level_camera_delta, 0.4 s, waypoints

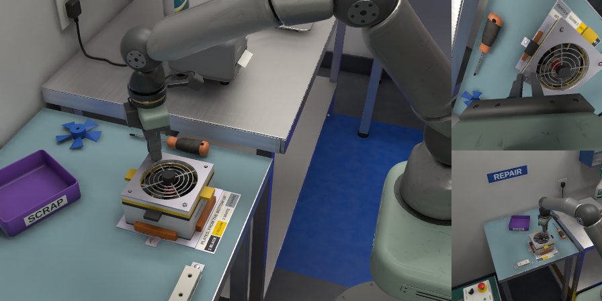R -137 692 813, 0 100 0, 34 0 -94, 16. Base. Camera 1586, 0 65 76, 100 0 0

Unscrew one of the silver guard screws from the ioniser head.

R500500500500420500484 B500500500
